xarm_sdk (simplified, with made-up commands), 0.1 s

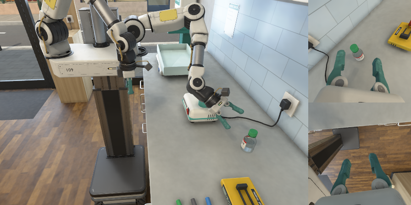R 245 155 1098, 0 -1 -100, 98 19 0, 44. L 423 551 1044, 56 68 -48, 48 -73 -48, 66. Camera 950 210 1496, -82 6 -56, 8 100 -1
right.set_servo_cartesian([245.4, 154.6, 1098.4, -179.9, 0.3, 100.7])
right.set_gripper_position(519)
left.set_servo_cartesian([423.2, 551.5, 1044.2, -134.7, -47.0, -3.4])
left.set_gripper_position(779)

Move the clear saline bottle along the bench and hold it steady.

right.set_servo_cartesian([245.5, 154.5, 1098.3, -179.8, 0.3, 100.7])
left.set_servo_cartesian([428.3, 565.4, 1030.7, -141.3, -60.2, 11.5])
